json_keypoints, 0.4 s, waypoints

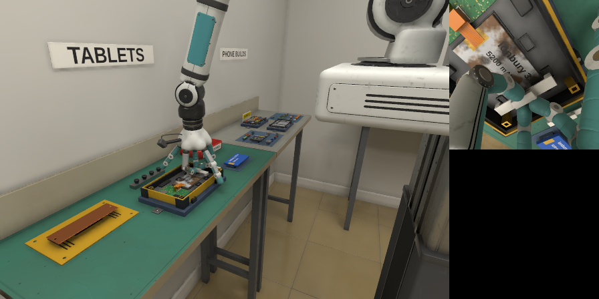R 535 -5 41, 0 -8 -100, 0 -100 8, 12, tips 0 -13 132, 108 -35 134, 8 12 132, -8 12 132, -105 -34 136. Base. Camera 105 640 401, 43 -83 -35, -89 -46 1
{"arm": {"points": [534.5, 5.0, 160.4, 534.9, 11.0, 39.5, 534.8, -20.4, 42.1], "thumb": [0.0, -13.2, 132.2], "index": [107.6, -34.8, 134.0], "middle": [8.1, 11.6, 132.3], "ring": [-7.9, 11.5, 132.2], "little": [-104.9, -34.2, 135.7]}, "base": [0.0, 0.0, 0.000]}

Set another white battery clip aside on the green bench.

{"arm": {"points": [534.8, -6.3, 182.4, 535.1, 4.0, 62.5, 535.0, -16.0, 62.4], "thumb": [0.0, -6.6, 127.7], "index": [103.5, -33.8, 136.8], "middle": [6.2, 6.2, 128.8], "ring": [-5.9, 5.6, 128.2], "little": [-103.3, -33.2, 137.3]}}
